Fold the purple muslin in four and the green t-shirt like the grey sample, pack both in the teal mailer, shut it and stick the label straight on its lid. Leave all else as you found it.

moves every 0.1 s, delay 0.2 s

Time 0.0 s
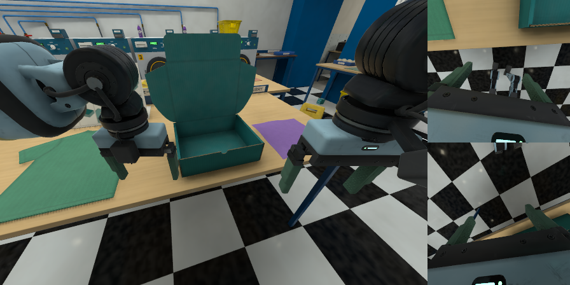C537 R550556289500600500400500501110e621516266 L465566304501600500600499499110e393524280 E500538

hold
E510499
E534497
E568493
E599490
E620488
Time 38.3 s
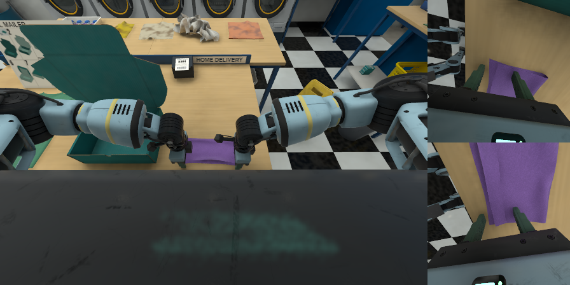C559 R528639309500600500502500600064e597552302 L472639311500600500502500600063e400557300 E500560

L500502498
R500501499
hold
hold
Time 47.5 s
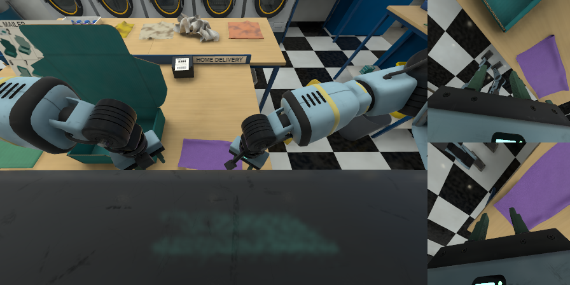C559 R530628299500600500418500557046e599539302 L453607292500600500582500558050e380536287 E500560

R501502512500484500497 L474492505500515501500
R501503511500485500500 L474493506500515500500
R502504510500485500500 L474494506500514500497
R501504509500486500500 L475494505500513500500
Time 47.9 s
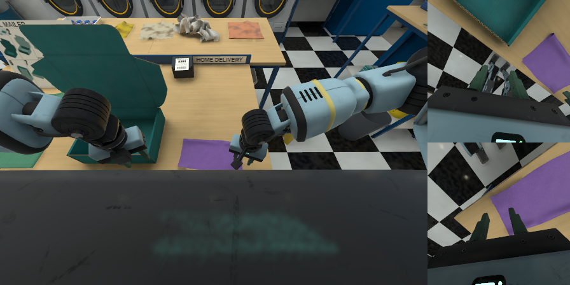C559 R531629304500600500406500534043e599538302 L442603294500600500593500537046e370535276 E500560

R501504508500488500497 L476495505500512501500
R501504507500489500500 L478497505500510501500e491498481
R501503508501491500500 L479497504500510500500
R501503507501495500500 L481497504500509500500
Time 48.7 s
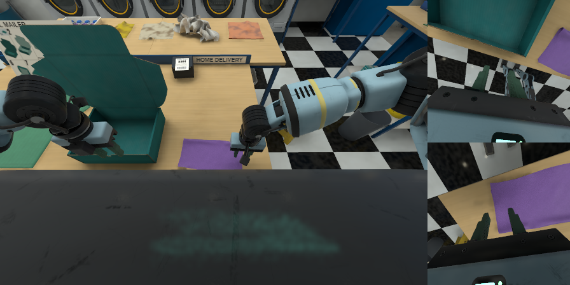C559 R532632311500600500400500507040e598539302 L423600299501600500600499505040e360536257 E500560

R501503504 L487499503500505500500
R500502502 L492500501500503500500
L497500500
hold
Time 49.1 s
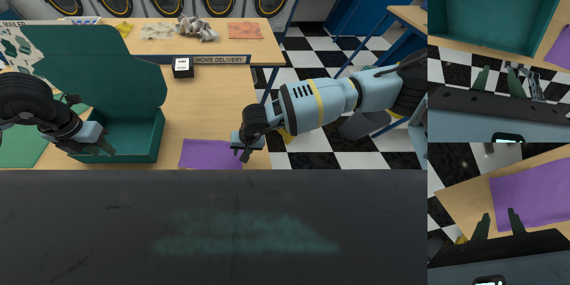C559 R532633313500600500400500507040e598540303 L417600300500600500600500497040e358537251 E500560

hold
R500503500500501500497e499499501
R500506500500503501495e500501501
R501508500500505502500
R501509500499506502500
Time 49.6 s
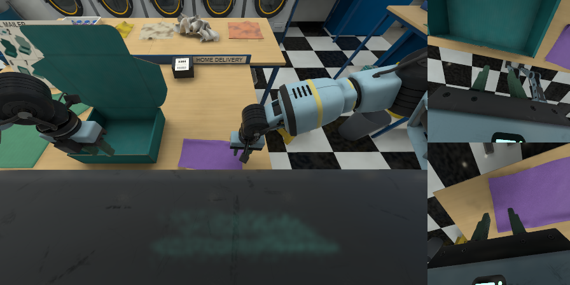C559 R532634313500600500400500508037e597540303 L417600300500600500600500497040e358537251 E500560

R501509500
R500507501
hold
R500501500
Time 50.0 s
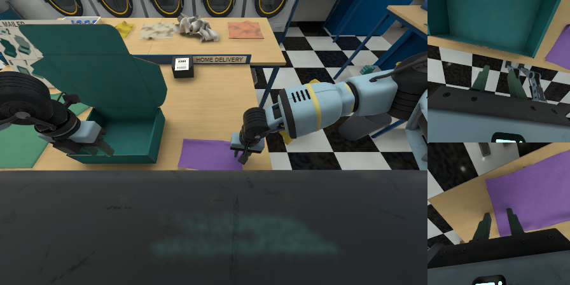C559 R532637313498600499401498515035e598542302 L417599300500600500600500497040e358537251 E500560

hold
hold
R500501500
R500502500
R500502500
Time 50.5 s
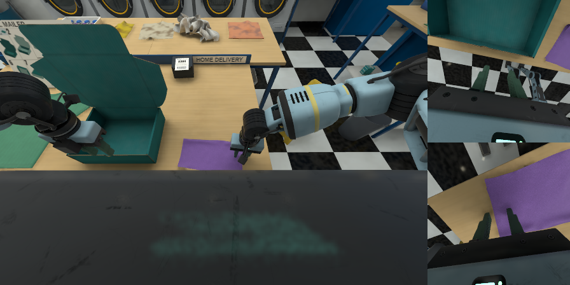C559 R532638313498600500401498514035e598543302 L417599300500600500600500497040e358537251 E500560

R500502500
R500503500
R500503500
R500502500500500500496
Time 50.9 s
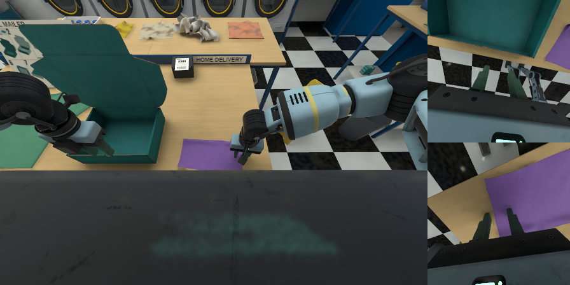C559 R532639313498600500401498514035e598543302 L417599300500600500600500497040e358537251 E500560

R500503500
R500503500500501500496
R501502500
R501502499500500499494
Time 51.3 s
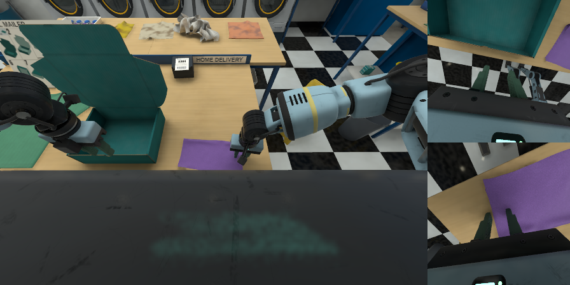C559 R532639313497600500401497514027e598544302 L417599300500600500600500497040e358537251 E500560

hold
hold
hold
R501502500500500500497
hold
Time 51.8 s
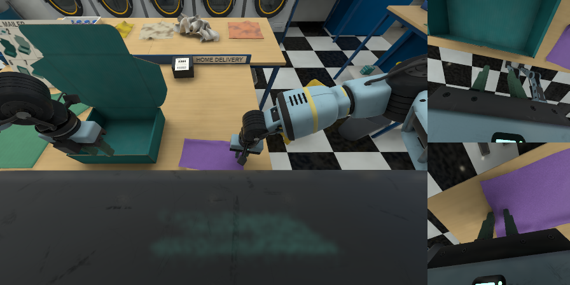C559 R532639313498600500401498515022e598544302 L417599300500600500600500497040e358537251 E500560

hold
hold
R501502500500500499494
hold
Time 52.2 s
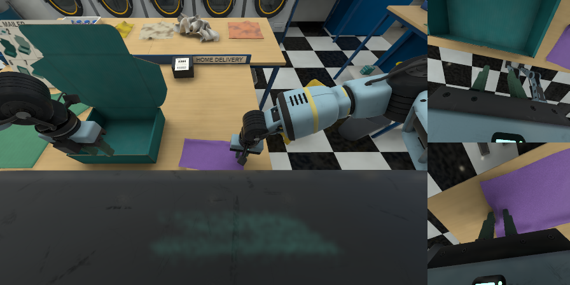C559 R532639313497600500401497515019e598544302 L417599300500600500600500497040e358537251 E500560

hold
hold
R501502499499500500496
hold
hold
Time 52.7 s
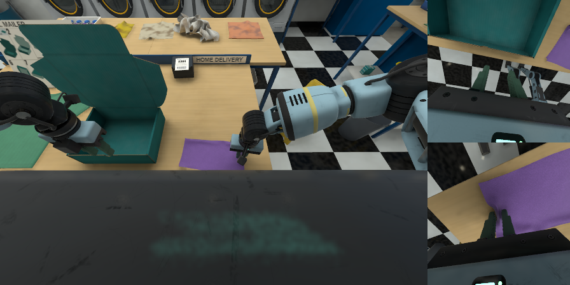C559 R532639313498600500401498515014e598544302 L417599300500600500600500497040e358537251 E500560

hold
R500502500500500500496
hold
R500503499500500500503
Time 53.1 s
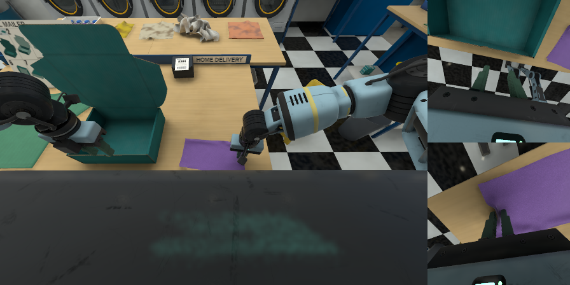C559 R532639313497600500401497515005e598544302 L417599300500600500600500497040e358537251 E500560

hold
R501502500500500500495
hold
hold
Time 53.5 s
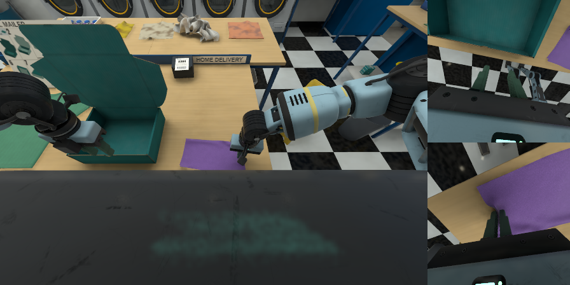C559 R532639313497600500401497515006e598544302 L417599300500600500600500497040e358537251 E500560

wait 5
R500499499499500499500
R500495499499500498500
R499492500500499498500
R499490500500499498500
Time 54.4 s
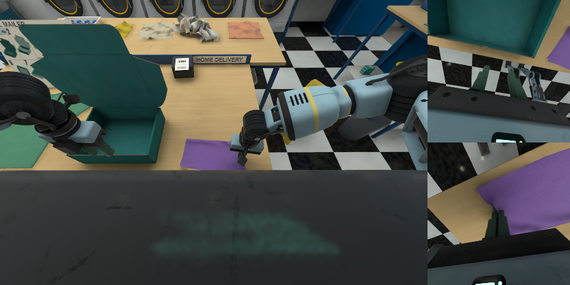C559 R532639313498600500401498515002e598543302 L417599300500600500600500497040e358537251 E500560

R498489500500500498500
R497489501500500497500
R496487501500500497500
R495486501500500497500
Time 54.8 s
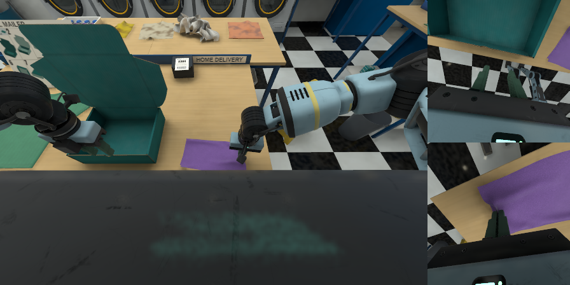C559 R532635313500600500401500514002e597541303 L417599300500600500600500497040e358537251 E500560

R493485500499499497500
R490484500499499497500
R487483501500500496500
R485483501500500496500
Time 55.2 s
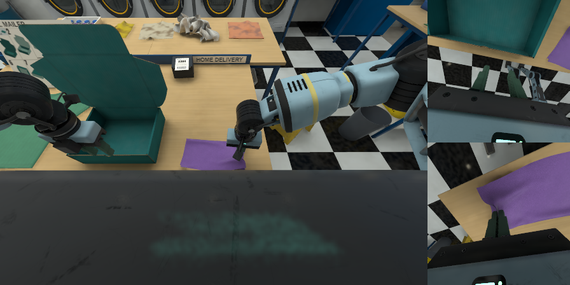C559 R529629313505600499401505514002e593537304 L417599300500600500600500497040e358537251 E500560

R482483501500499496500
R480485501500499496500e474489505
R478487501500500495500
R475488502500500495500
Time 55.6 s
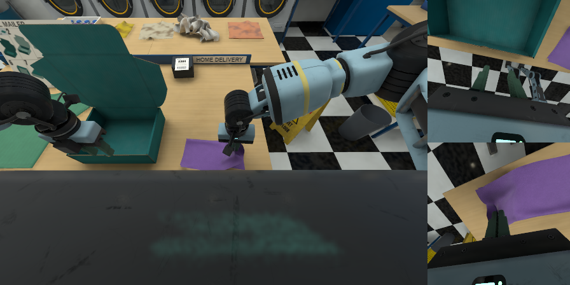C559 R523621314510599499401510513002e586533306 L417599300500600500600500497040e358537251 E500560

R474491502500499496500
R475493502500499496500
R475495501500500496500
R475497501500500496500
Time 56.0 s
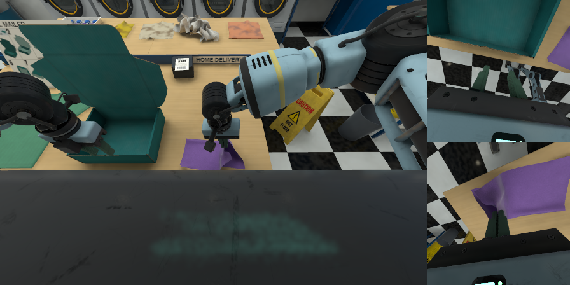C559 R513616315517598499402517512002e573530308 L417600300500600500600500497040e358537251 E500560

R476500502500499496500
R478501502500499497500
R481502501500500498500
R483503501500500497500
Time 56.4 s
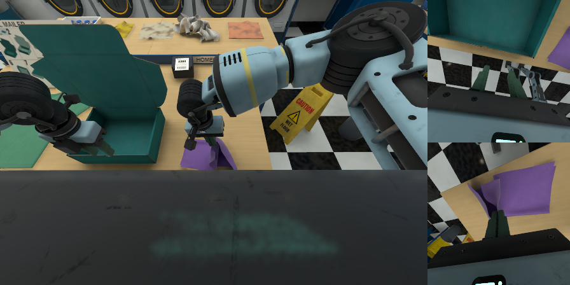C559 R502615316524597499403524512002e559532309 L417599300500600500600500497040e358537251 E500560

R485504501
R487504501500499498500
R489504501500499498500
R490505501500500498500
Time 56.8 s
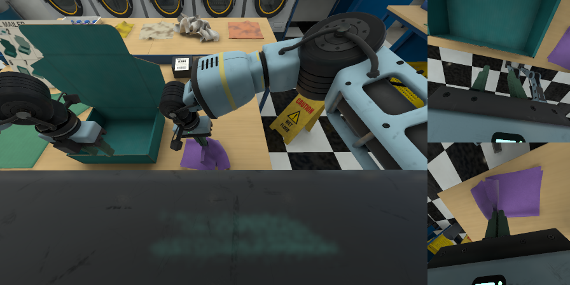C559 R494616316527596499404527511002e550534308 L417599300500600500600500497040e358537251 E500560

R491505501
R492504500500500499500
R495502500
R498501500
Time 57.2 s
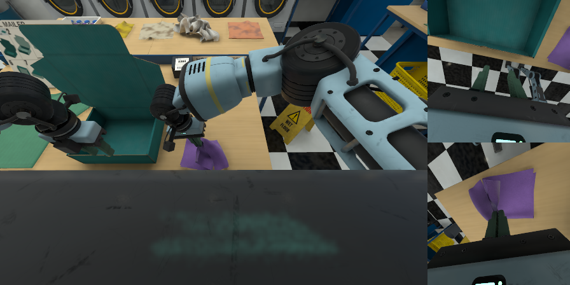C559 R489618317530595498405530511002e543537306 L417599300500600500600500497040e358537251 E500560

hold
hold
hold
hold
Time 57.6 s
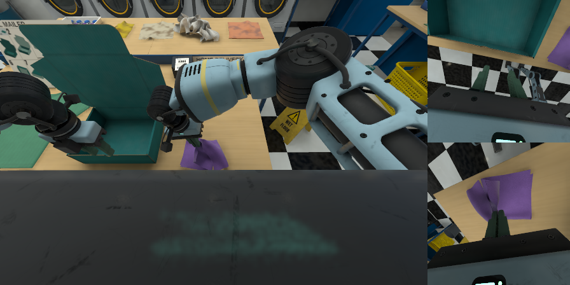C559 R488619317530595498405530511002e542537306 L417599300500600500600500497040e358537251 E500560

R500500500500500499500
hold
hold
hold
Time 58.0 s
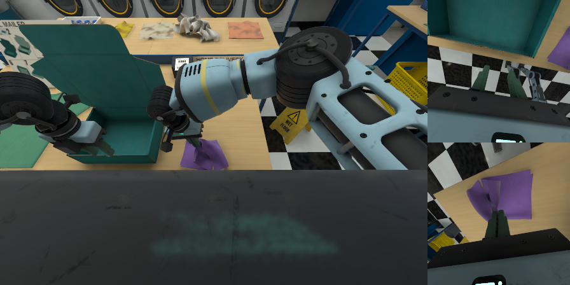C559 R489619317531595498405531511002e542537306 L417599300500600500600500497040e358537251 E500560

hold
hold
hold
hold
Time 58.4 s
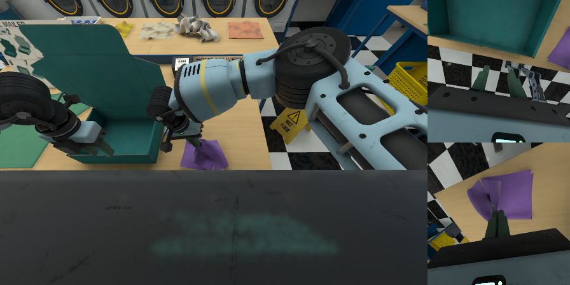C559 R489619317531595498406531511002e541537306 L417599300500600500600500497040e358537251 E500560

R497502501500500501500
R494503502
R491505501500499502500
R489507501500499503500
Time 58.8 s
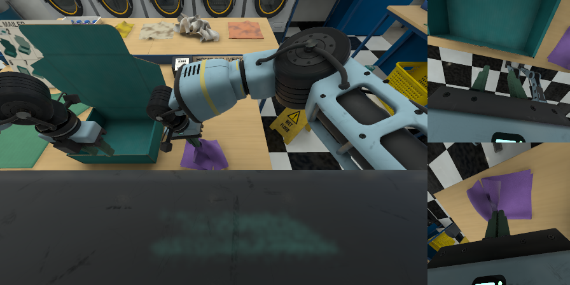C559 R488619317530595498405530511002e541538306 L417599300500600500600500497040e358537251 E500560

R488511501501500503500
R487513501501500504500
R487516501500499504500
R488518501500499504500
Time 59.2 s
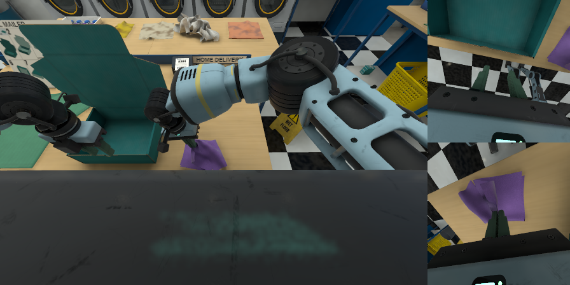C559 R484622318527596499404527510002e539541305 L417599300500600500600500497040e358537251 E500560

R491519501500500504500
R494518501500500504500
R496516500500499504500
R497513500500499503500
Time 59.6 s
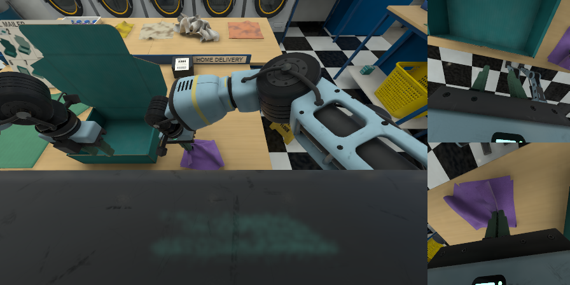C559 R479631318521598499403521510002e536548304 L417599300500600500600500497040e358537251 E500560

R498510501500500502500
R499509500500500502500
R500505500
hold
